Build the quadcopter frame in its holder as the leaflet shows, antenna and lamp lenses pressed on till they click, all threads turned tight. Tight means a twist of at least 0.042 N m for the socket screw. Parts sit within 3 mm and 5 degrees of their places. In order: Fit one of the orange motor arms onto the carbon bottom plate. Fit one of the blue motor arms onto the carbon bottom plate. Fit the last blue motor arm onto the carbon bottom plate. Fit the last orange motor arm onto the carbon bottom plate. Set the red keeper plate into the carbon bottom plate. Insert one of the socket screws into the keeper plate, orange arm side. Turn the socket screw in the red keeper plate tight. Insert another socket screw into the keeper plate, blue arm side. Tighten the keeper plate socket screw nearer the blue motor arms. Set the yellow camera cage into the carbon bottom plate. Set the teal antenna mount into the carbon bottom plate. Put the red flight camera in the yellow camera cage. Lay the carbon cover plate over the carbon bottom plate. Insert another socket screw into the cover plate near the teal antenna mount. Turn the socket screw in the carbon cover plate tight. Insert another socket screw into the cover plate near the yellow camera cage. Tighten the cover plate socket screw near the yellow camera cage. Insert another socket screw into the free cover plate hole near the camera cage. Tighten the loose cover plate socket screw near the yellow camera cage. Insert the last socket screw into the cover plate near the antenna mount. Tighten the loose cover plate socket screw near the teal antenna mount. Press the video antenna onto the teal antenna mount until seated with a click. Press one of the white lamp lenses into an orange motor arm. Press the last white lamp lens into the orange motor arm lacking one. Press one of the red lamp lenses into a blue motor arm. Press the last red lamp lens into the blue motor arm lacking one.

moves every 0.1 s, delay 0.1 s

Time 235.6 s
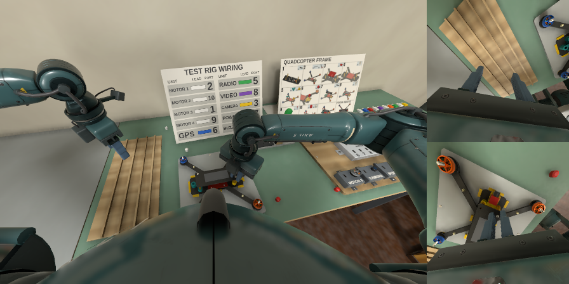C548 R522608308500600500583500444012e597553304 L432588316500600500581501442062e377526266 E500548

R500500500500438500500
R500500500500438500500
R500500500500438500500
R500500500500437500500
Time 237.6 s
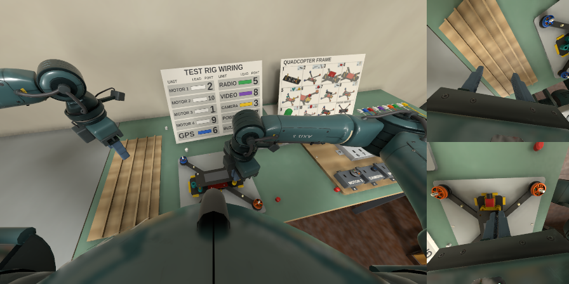C548 R522609308500600500529500404005e597556303 L432589316500600500581501442062e377526266 E500548

R500500500500563501500
R500500500500563500500
R500500500500563500500
R500500500500563500500
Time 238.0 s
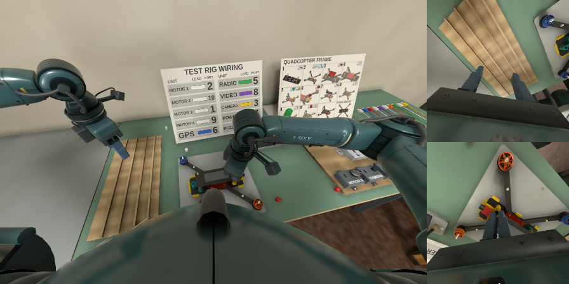C548 R522608308500600500443500418005e597559302 L432588316500600500581501442062e377526266 E500548

R500500500500563500500
R500500500500563500500
R500500500500564500500
R500500500500563500500e499507498
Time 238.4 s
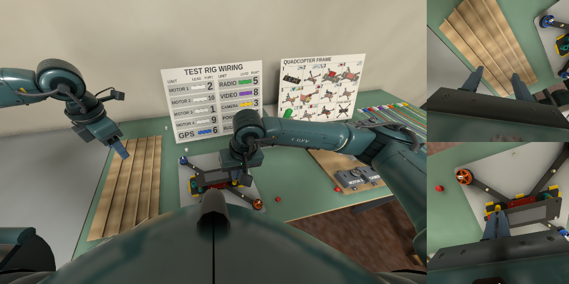C548 R522608308500600500400500493005e596563301 L432588316500600500581501442062e377526266 E500548

R500499500500562500500
R500499500500563501500
R499499500500564501500
R500500500500558500500
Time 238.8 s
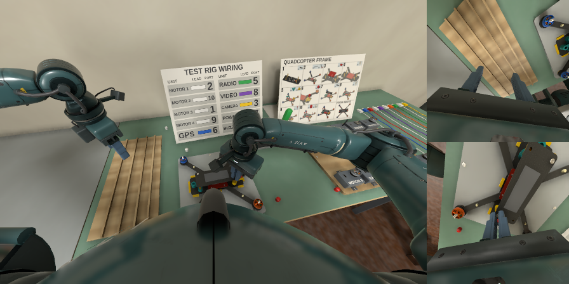C548 R522609308500600500432500574005e596567300 L432588316500600500581501442062e377526266 E500548

R499500500500538500500
R500499500500515500500
hold
hold
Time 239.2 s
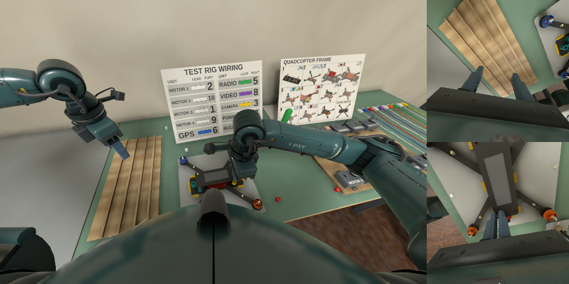C548 R522609308500600500482500598005e595570299 L432588316500600500581501442062e377526266 E500548

hold
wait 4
R500499500500476500510
R500499500500451500507
R500499500500437500500
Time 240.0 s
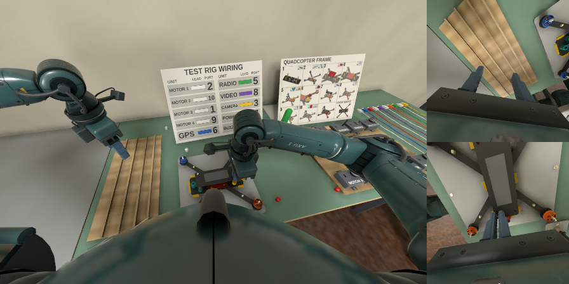C548 R522608308500600500471500596010e595569299 L432588316500600500581501442062e377526266 E500548

R500500499500437500500
R500500500500437500500
R500500499500437500500
R500500500500437500500
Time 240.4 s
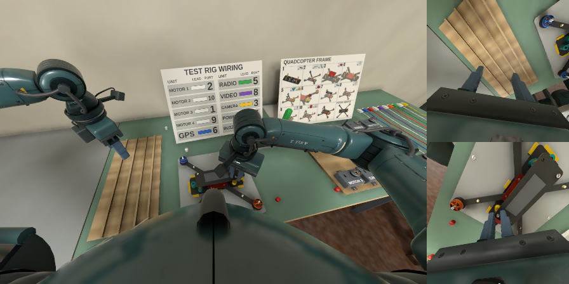C548 R522608308500600500408500538012e596565301 L432588316500600500581501442062e377526266 E500548

R500500500500436500500
R500500500500437500500
R500500500500437500500
R500500500501438500500
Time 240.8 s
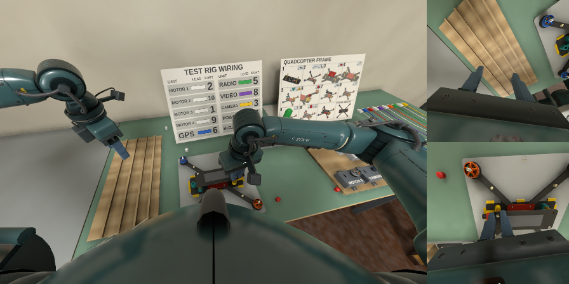C548 R522608308500600500413500451012e596561302 L432588316500600500581501442062e377526266 E500548

R500500500501437500500
R500500500500437500500
R500500500500436500500e502489502
R500500500500437500500
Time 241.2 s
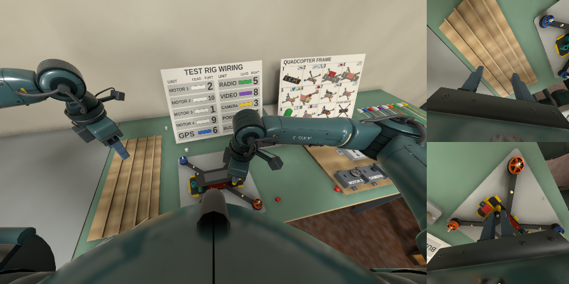C548 R522608307500600500483500401012e597558303 L432588316500600500581501442062e377526266 E500548

R500500500500437500500
R500500500500438500500
R500500500500438500500
R500500500500437500500
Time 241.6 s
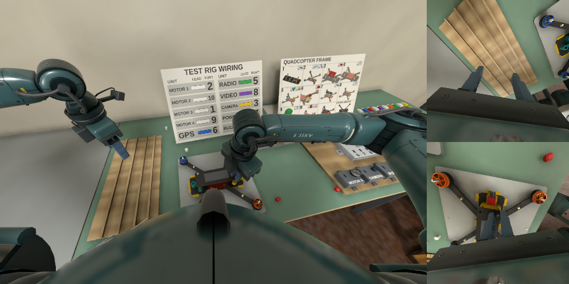C548 R522608308500600500566500425012e597554303 L432588316500600500581501442062e377526266 E500548

R500500500500437500500
R500500500500437500500
R500500500500437500500
R500500500500437500500
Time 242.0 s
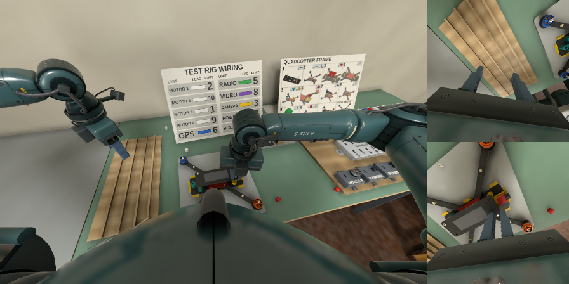C548 R522608308500600500600500505012e597551304 L432588316500600500581501442062e377526266 E500548

R500500500500437500500
R500500500500438500500
R500500500500445500488
R500500500500487500500
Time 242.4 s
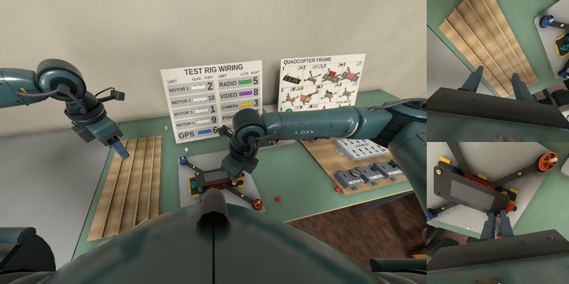C548 R522608308500600500558500581012e597549304 L432588316500600500581501442062e377526266 E500548

R500500500500532500500e500499500
R500500500500557500500
R500500500500563500500
R500500500500564500500
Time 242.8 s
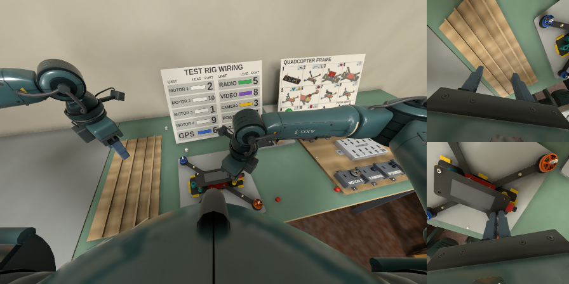C548 R522608308500600500574500567005e597549304 L432588316500600500581501442062e377526266 E500548

R500500500500563500500
R500500500500563500500
R500500500500563500500
R500500500500563500500
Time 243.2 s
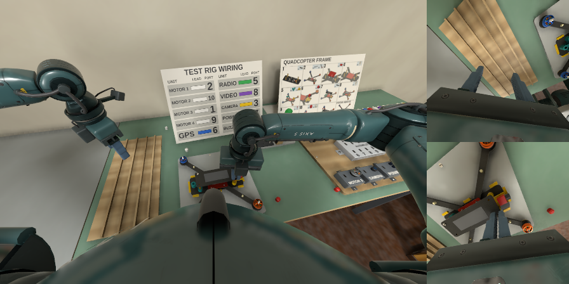C548 R522608308500600500599500483005e597552304 L432588316500600500581501442062e377526266 E500548

R500500500500563500500
R500500500500563500500e501505499
R500500500500563500500
R500500500500563500500
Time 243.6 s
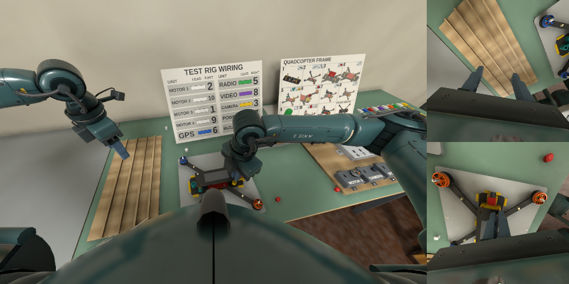C548 R522608308500600500548500413005e597555303 L432588316500600500581501442062e377526266 E500548

R500500500500563500500
R500500500500563500500
R500500500500563501500e500506498
R500500500500563501500
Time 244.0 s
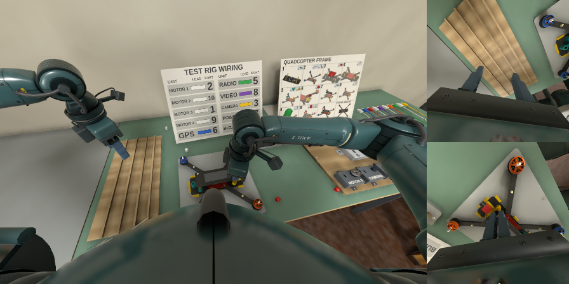C548 R522608308501600500462500408005e597558303 L432588316500600500581501442062e377526266 E500548

R500499500500564500500
R500499500499563500500
R500500500499563500500
R500500500500563500500
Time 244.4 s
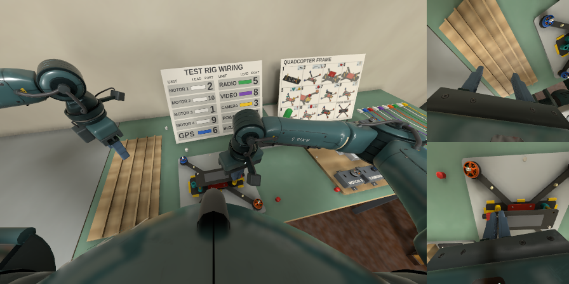C548 R522608308500600500404500472005e596562302 L432588316500600500581501442062e377526266 E500548

R500499500500562500500
R500499500500562500500e498507498
R499500500500563500500
R499499500500564500500
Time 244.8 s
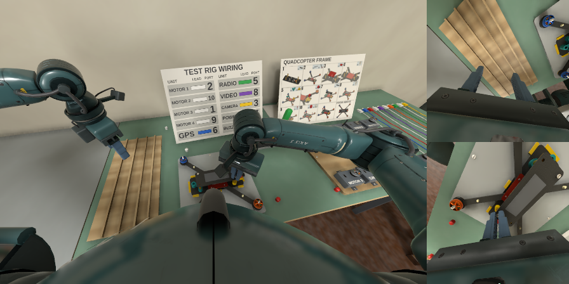C548 R522609308500600500418500557005e596566300 L432588316500600500581501442062e377526266 E500548

R500499500500558500500
R500499500500538500500
hold
hold
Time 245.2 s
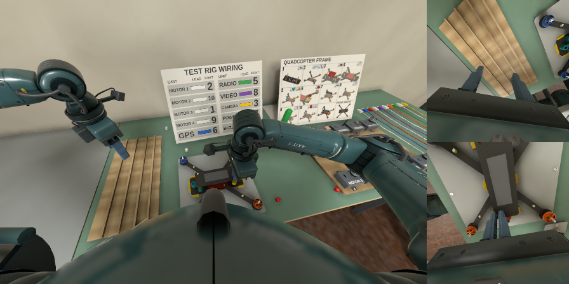C548 R522609308500600500481500598005e595570299 L432589316500600500581501442062e377526266 E500548

hold
R500500500500475500510
R500500500500450500507
R500500500500438500500
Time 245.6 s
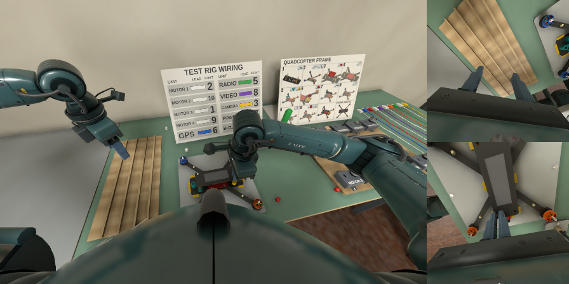C548 R522609308500600500471500596009e595569300 L432589316500600500581501442062e377526266 E500548

R500500499500437500500
R500500500500437500500
R500500500500437500500
R500500500500438500500
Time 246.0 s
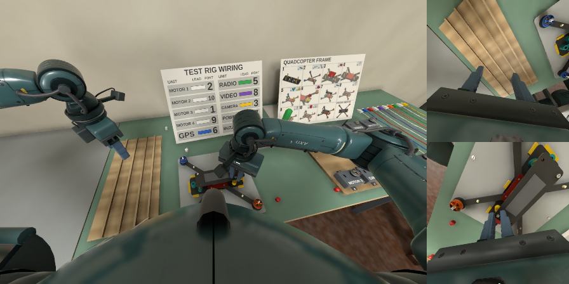C548 R522609308500600500404500528012e596564301 L432589316500600500581501442062e377526266 E500548

R500500500500437500500
R500500500500436500500
R501500500500436500500
R500500500500436500500
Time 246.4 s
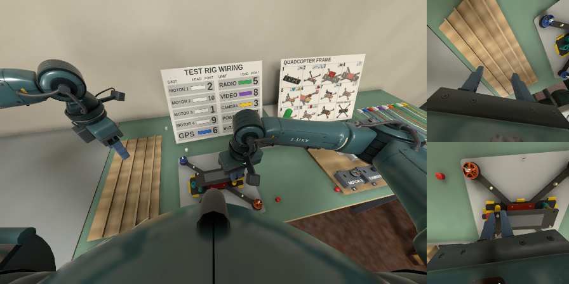C548 R522609308500600500412500453012e596561302 L432589316500600500581501442062e377526266 E500548

R500500500500438500500
R500500500500438500500
R500500500500438500500
R500500500500437500500
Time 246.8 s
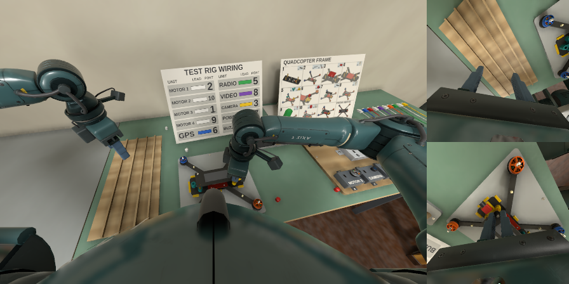C548 R522609308500600500483500401012e597558303 L432589316500600500581501442062e377526266 E500548

R500500500500437500500
R500500500500437501500e500488502
R500500500500437500500
R500500500500436500500
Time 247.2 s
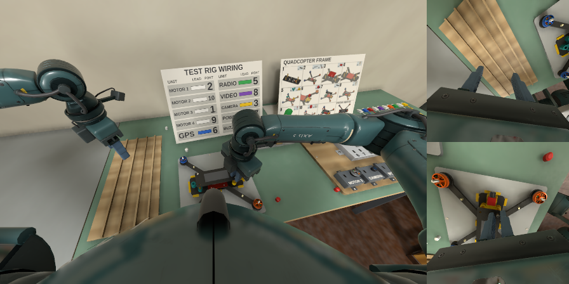C548 R522609308500600500566500425012e597554304 L432588316500600500581501442062e377526266 E500548

R500500500500437500500
R500500500500437500500
R500500500500437500500
R500500500500436500500
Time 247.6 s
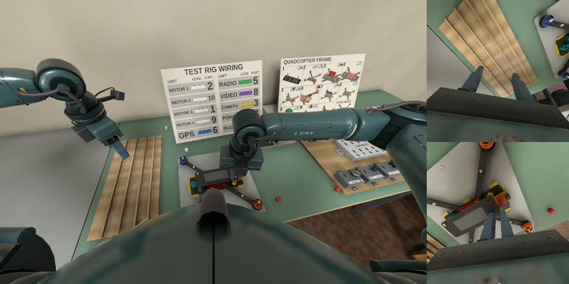C548 R522608308500600500600500504012e597550304 L432588316500600500581501442062e377526266 E500548

R501500500500437500500
R500500500500438500500
R500500500500446500488
R500500500500487500500
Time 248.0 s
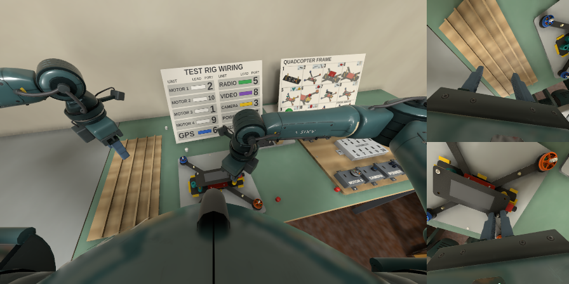C548 R522608308500600500559500581012e597548304 L432588316500600500581501442062e377526266 E500548

R500500500500532500500
R500500500500557500500
R500500500500563500500
R500500500500563500500e501504499
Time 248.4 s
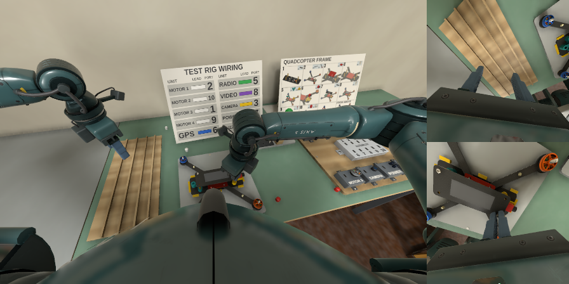C548 R522608308500600500574500567005e597549304 L432588316500600500581501442062e377526266 E500548

R500500500500563500500
R500500500500563500500
R500500500500563500500
R500500500500563500500
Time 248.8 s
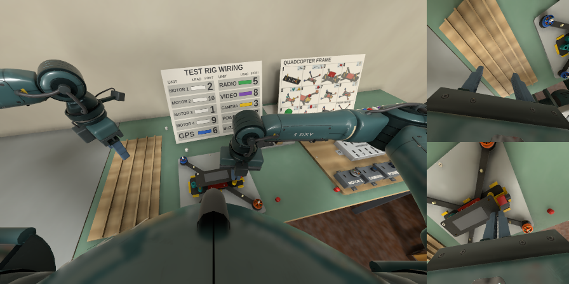C548 R522609308500600500599500484005e597552304 L432589316500600500581501442062e377526266 E500548

R500500500500562500500e500503500
R500500500500563500500
R500500500500564500500
R500500500500563501500
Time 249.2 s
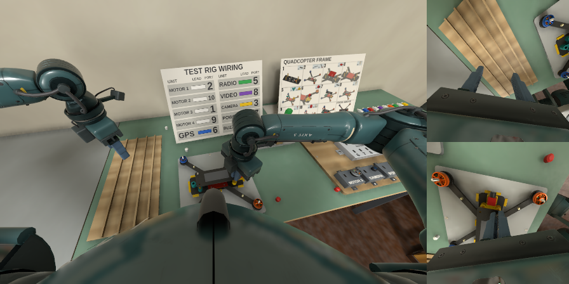C548 R522608308500600500549500413005e597554304 L432588316500600500581501442062e377526266 E500548

R500500500500563501500
R500499500500563500500
R500500500499563500500
R500500500499563500500
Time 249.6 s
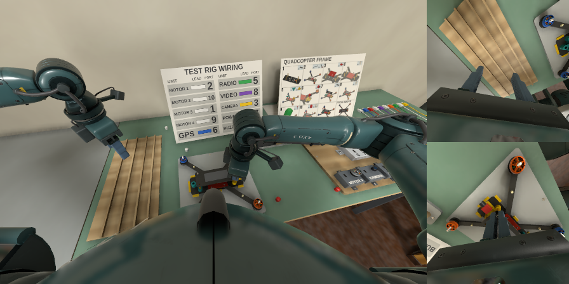C548 R522608308500600500463500407005e597557303 L432588316500600500581501442062e377526266 E500548

R500499500500562500500
R500499500500563500500
R500500500500563500500
R500500500500563500500e499506498
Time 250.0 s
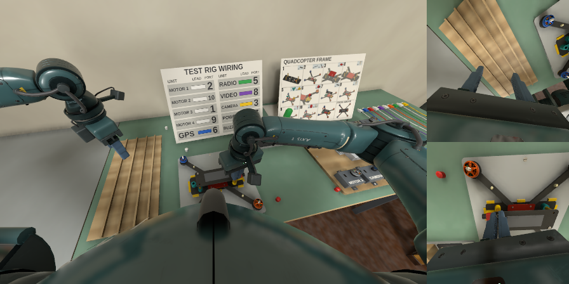C548 R522608308500600500404500472005e597561302 L432588316500600500581501442062e377526266 E500548

R500499500500563500500
R500499500500562500500
R499499500500563500500
R499500499499563500500
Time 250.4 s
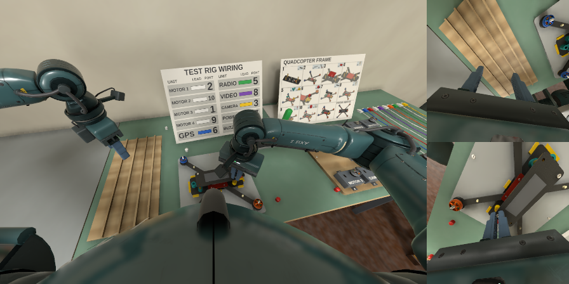C548 R522609308500600500418500557005e596565301 L432589316500600500581501442062e377526266 E500548

R500500500500558500500
R500499500500538500500
hold
hold
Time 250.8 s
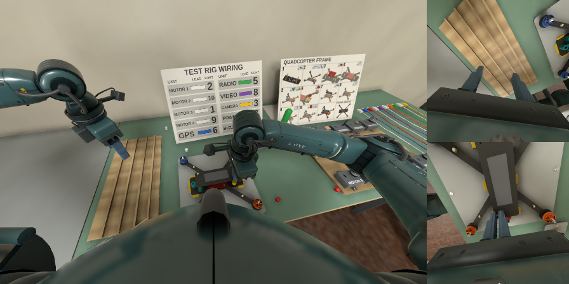C548 R522609308500600500480500598005e595570299 L432588316500600500581501442062e377526266 E500548

R500500500500500500500
hold
R500499500500496500510
R500499500500475500507
R500500500500452500500
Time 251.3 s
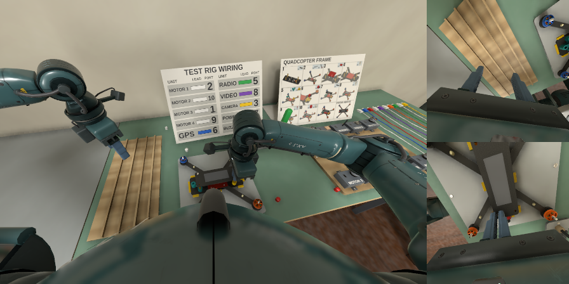C548 R522609308500600500481500598009e595570299 L432588316500600500581501442062e377526266 E500548

R500501500500440500500
R500500500500437500500
R500500500500437500500
R500500499500437500500
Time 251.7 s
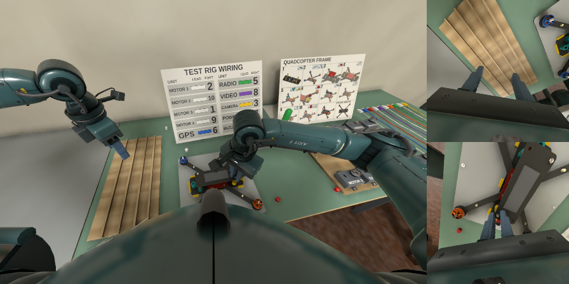C548 R522609308500600500418500558012e596566301 L432588316500600500581501442062e377526266 E500548

R500500499500437500500
R500500500500437500500
R500500500500437500500
R500500500500437500500
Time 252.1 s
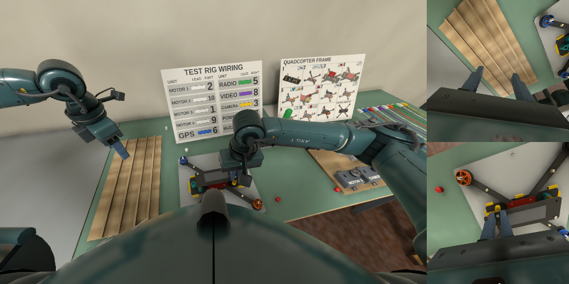C548 R522609307500600500404500472012e596562302 L432588316500600500581501442062e377526266 E500548

R500500500500438500500
R500500500500437500500e502488503
R500500500500437500500
R500500500500437500500
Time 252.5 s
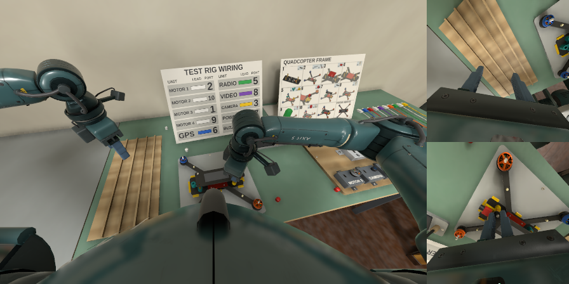C548 R522609307500600500462500408012e597558303 L432588316500600500581501442062e377526266 E500548

R500500500500437500500
R500500500500437501500
R500500500500437500500
R500500500500437500500
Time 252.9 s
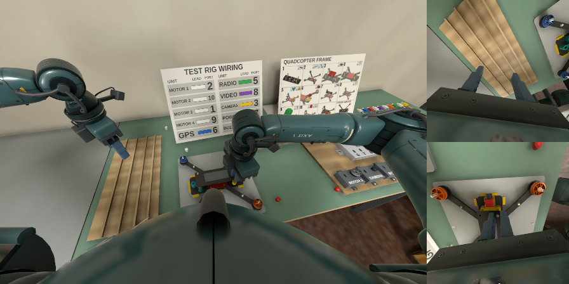C548 R522609307500600500558500418012e597553304 L432588316500600500581501442062e377526266 E500548

R500499500500437500500
R501500500500438500500
R500500500500438500500
R500500500500437500500
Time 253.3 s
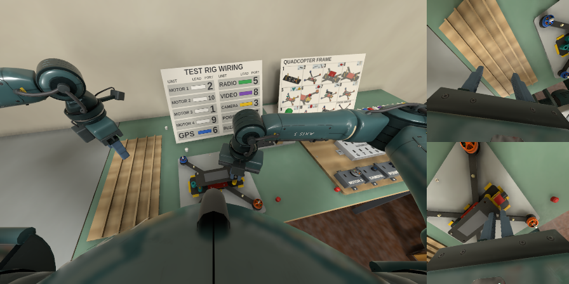C548 R522608308500600500600500493012e597551304 L432588316500600500581501442062e377526266 E500548

R500500500500436500500
R500500500500437500500
R500500500500437500500
R500500500500445500488
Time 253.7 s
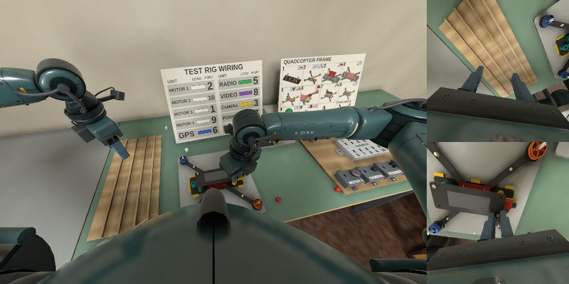C548 R522608308500600500575500566012e597549304 L432588316500600500581501442062e377526266 E500548

R500500500500486500500e499494501
R500500500500532500500
R500500500500558500500
R500500500500563500500
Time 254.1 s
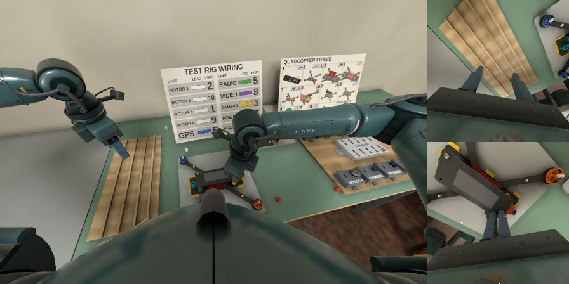C548 R522608308500600500566500575005e597548304 L432588316500600500581501442062e377526266 E500548

R500500500500563500500
R500500500500563500500
R500500500500564500500
R500500500500563500500
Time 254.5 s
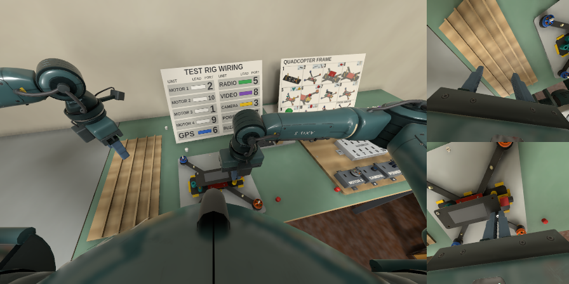C548 R522608307500600500600500506005e597551304 L432588316500600500581501442062e377526266 E500548

R500500500500563500500
R500500500500563500500
R500500500500563500500e500504499
R500500500500563500500
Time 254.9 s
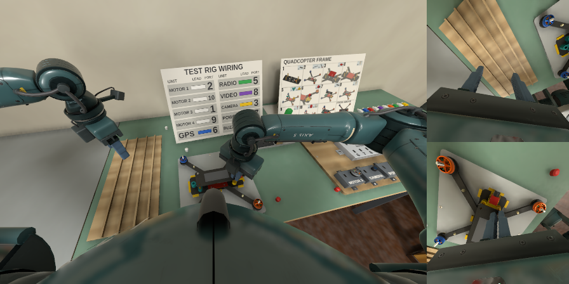C548 R522608308500600500567500426005e597554303 L432588316500600500581501442062e377526266 E500548

R500500500500563500500
R500500500500564500500
R500500500500564500500
R500500500500563501500
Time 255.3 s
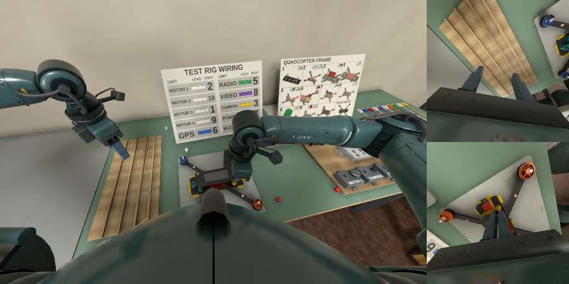C548 R522609308500600500483500401005e597557303 L432589316500600500581501442062e377526266 E500548

R500500500500562501500
R500500500500562500500e500506499
R500500499499563500500
R500500499499563500500
